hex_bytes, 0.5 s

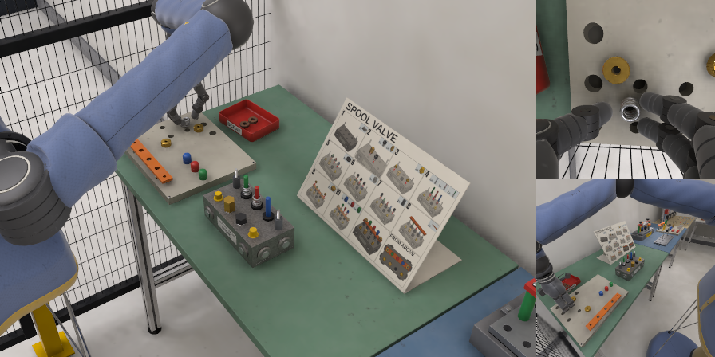R -247 1141 1710, 0 100 0, -83 0 -56, 28, tips 0 -26 177, 15 24 178, -15 24 178. Base. Camera 1174, 0 63 78, 100 0 0

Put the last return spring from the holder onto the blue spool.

8027FF860800800800D3B8008178008007EB8008007E6800800800800
